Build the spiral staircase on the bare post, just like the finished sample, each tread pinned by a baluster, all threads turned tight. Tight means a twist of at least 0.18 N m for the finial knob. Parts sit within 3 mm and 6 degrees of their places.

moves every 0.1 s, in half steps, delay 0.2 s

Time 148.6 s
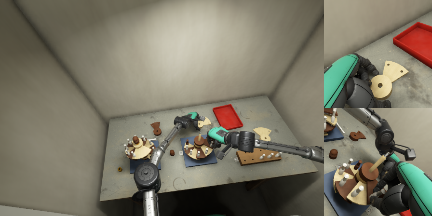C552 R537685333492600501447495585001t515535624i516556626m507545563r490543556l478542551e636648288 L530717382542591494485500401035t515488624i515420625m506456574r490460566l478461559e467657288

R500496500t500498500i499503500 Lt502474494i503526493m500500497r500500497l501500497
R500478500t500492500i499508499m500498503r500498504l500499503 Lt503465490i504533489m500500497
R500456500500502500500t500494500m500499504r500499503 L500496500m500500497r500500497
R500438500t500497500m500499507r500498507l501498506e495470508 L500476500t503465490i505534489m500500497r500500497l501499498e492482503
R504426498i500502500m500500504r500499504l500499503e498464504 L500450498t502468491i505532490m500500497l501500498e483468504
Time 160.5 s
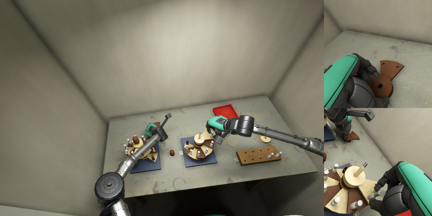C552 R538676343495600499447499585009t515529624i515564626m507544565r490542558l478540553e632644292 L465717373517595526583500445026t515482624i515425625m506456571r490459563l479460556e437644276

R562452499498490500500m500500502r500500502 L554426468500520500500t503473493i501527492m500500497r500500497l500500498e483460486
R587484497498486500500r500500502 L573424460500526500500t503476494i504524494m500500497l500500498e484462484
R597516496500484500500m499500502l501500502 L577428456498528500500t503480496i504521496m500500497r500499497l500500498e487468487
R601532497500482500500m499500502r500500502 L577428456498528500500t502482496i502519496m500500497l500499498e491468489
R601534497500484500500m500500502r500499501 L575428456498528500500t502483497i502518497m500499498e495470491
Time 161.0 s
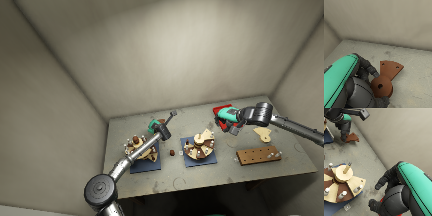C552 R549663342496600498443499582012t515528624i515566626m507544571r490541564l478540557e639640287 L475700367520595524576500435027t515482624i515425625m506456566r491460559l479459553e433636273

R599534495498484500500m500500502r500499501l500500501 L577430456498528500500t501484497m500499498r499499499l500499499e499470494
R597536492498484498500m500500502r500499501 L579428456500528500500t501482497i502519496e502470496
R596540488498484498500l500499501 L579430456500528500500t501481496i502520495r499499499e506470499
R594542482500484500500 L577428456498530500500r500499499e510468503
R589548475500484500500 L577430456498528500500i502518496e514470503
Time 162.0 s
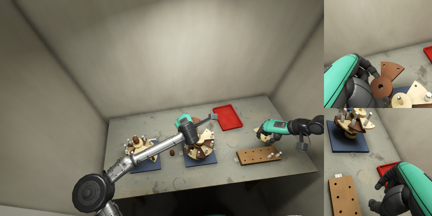C552 R599685334496600496421499562012t515528624i515566626m506543574r490540566l479539560e662642250 L516663344529595511534500406028t516483624i515426625m506455562r490457556l478458551e436620272

R529536469498494500500 L511508495
R518524480498496500500 L502508498
R511514489 L500506500t501478495i502521495
R507506495500498500500
hold
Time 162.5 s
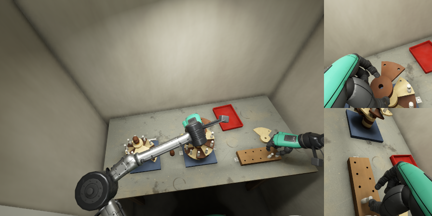C552 R609697325497600496417500556012t515528624i515566626m506543574r490540566l479539560e664639239 L523660340529595508526500403028t516483624i516426625m506455562r490457556l478458551e439619273

hold
hold
R498516500 L496506500503498494500
R498530502 L496512500505494488500
R498538502 L496518502505494487500
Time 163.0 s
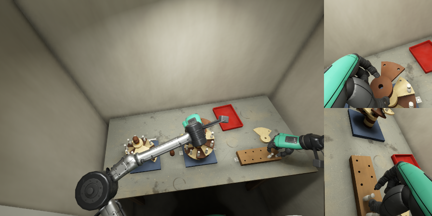C552 R610698324497600496417500555012t515528624i515566626m506543574r490540566l479539560e664638238 L523661340530595508526500403028t515483624i515426625m506455562r490457556l478458551e439619273

R500538502 L496520502503496490500
R500530500 L498522500503498494500
R500522500 L500524498e498506500
R500512500 L502526498e500504502
R500506500 L500528500e502506502
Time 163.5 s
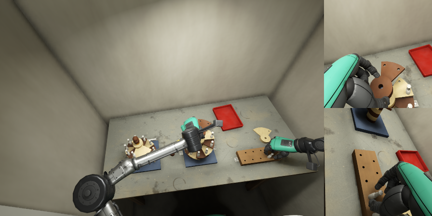C552 R610707324497600496417500555012t515528624i515566626m506543574r490540566l479539560e664640240 L522666340537592512529501404028t515483624i515426625m506455562r490457556l478458551e435623272

L500536500
L500544500
L500540500t501479496i502520495
L500532500
L500520500
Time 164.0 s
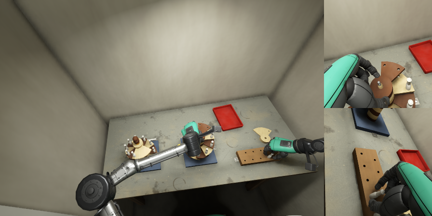C552 R610708324497600496417500555012t515528624i515566626m506543574r490540566l479539560e664640241 L523675340537592512529501404028t515483624i515426625m506455562r490457556l478458551e435626272

L500510500
hold
hold
Rt500502500i500496500 L500500500500502500500t501484497i502515497
Rt500505500i501494500 Lt501495499i501505499
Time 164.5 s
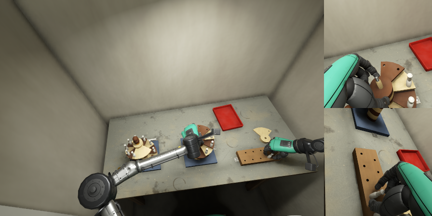C552 R610708324497600496417500555012t515528624i515566626m506543574r490540566l479539560e664640241 L523679340537592513529501404028t515483624i514426625m506455562r490457556l478458551e435628273

Ri501494500 Lt500501500i500499500
Rt500504500i501494500 Lt500501500i500499500
Rt500504500i501494500 Lt500502500i500499500
Rt500504500i501494500 Lt500502500i500498500
Rt500500499i500497499 Lt500505500i500494500m500501502r500501501l500501501
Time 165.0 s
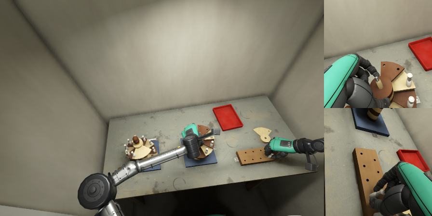C552 R610708324497600496417500555003t515533624i516559626m506543574r490540566l479539560e664640241 L523679340538592512529501404031t516485624i514424625m506455562r490457556l478458551e435629273

R500496500t500505498i500494497m500500499r500500499l500500499 L498496500t499507500i500491500m500501506r500503503l500500503
R500476500t501510497i501490496m500500497r500500497l501500498 L494478497t500505500m500500507r500502506l500501504
R500450500t501514496i502488495l501500497 L483454494m500500506l501503504
R496424502m500500497r500500497e500494496 L457440489500500504500i501499500m500500506r500500503l501502505e471474467
R485410504i502487495m500500497r500500497l501501497e500498500 L429440484497502506500r500500502l500500503e457474449
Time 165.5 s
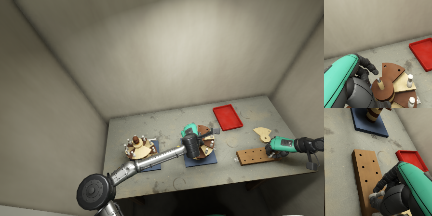C552 R610705324497600496417500555000t515534624i516556625m506544572r490540565l479539558e664639240 L522676340538592512529501404041t515492624i514415625m506456568r490460560l478459554e434628272

R458412514t502513496m500500497r500500497 L410448480497504508500m500500503r500500502l500500503
R431428525498498500500m500500497r500500497l500500498 L399458481497504508500m500500502r500500502
R410448535500496500500m500500497r500500497l500500498 L397462481497506510500r500500502
R401462538500496500500m500500497l500500498 L397464483497506510500r500500502
R397468537m500500497r500501497l500501498 L397464481497504510500r500500502e463508432
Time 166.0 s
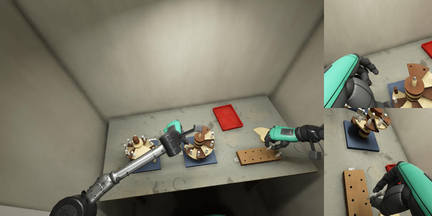C552 R600684328497600495416500554000t515535624i516555625m506544568r490540560l479539554e664640244 L500662335533594510526501404042t516492624i515415625m506456574r490460564l478461559e423624259

R397468537500498500500 L398464479497504510500e469504432
R397468537500496500500m500500497l500501499 L396464479497506512500
R395468537502496500500m500501498r499501499l500501499 L396466479497506512500
R395470537502496500500e439496584 L396474479497506510500
R397468537 L394482479497506510500
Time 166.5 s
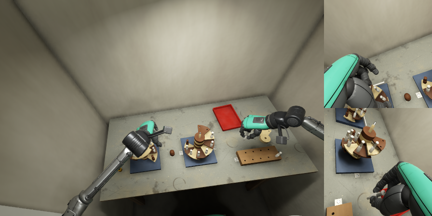C552 R572675338498600495414501551000t515535624i516555625m506544564r491541557l479541552e654645269 L473653330524597506521501402042t516492624i515415625m506456574r490460566l478461559e413627240

R397468537500498500500m500500499r500501499l500501499 L394498479497504510500
R398472535500496500500 L396514479497504510500
R404472534 L399534481497504510500
R416476531502498500500 L405550482497506510500
R444492520 L415566483499504510500
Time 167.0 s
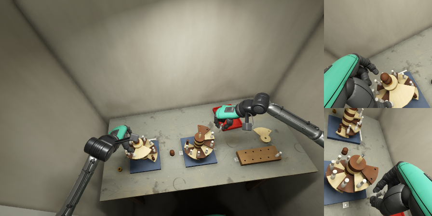C552 R545667347499600494413502548000t515535624i516555625m506545563r490542556l478542551e634643290 L445652324516599503517500401042t516492624i515415625m506456574r490460566l478461559e409633226

R471510511 L423578484499504508500
R491514505 L431584485499504508500
R500512500 L435586487499502508500
L441590488499502506500
R500502500 L449596488499502506500e505516476
